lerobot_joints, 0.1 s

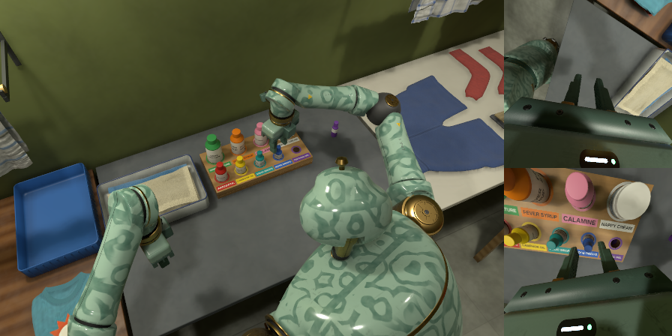R joints 132 38 -84 96 -125 129 8, 608 -187 95, 7 0 -100, 9 -100 1, 37. L joints 154 58 -88 110 -120 151 83, 480 285 191, 1 0 -100, 100 -6 1, 25. Torso joints 58. Base. Camera 63 326 967, 48 -36 -80, -64 -77 -4
{"right_j1.pos": 132.1, "right_j2.pos": 38.3, "right_j3.pos": -83.9, "right_j4.pos": 95.6, "right_j5.pos": -125.3, "right_j6.pos": 128.6, "right_j7.pos": 7.7, "right_grip.pos": 34, "left_j1.pos": 154.4, "left_j2.pos": 58.5, "left_j3.pos": -88.0, "left_j4.pos": 109.9, "left_j5.pos": -120.4, "left_j6.pos": 151.0, "left_j7.pos": 82.6, "left_grip.pos": 23, "t1.pos": 57.7, "forward.pos": 0.0, "left.pos": 0.0, "turn_left.pos": 0.0}

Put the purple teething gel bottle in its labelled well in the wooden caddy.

{"right_j1.pos": 134.1, "right_j2.pos": 37.8, "right_j3.pos": -84.4, "right_j4.pos": 94.2, "right_j5.pos": -124.8, "right_j6.pos": 129.9, "right_j7.pos": 6.1, "right_grip.pos": 34, "left_j1.pos": 154.4, "left_j2.pos": 58.5, "left_j3.pos": -88.0, "left_j4.pos": 109.9, "left_j5.pos": -120.4, "left_j6.pos": 151.0, "left_j7.pos": 82.6, "left_grip.pos": 23, "t1.pos": 57.7, "forward.pos": 0.1, "left.pos": -0.2, "turn_left.pos": 0.0}
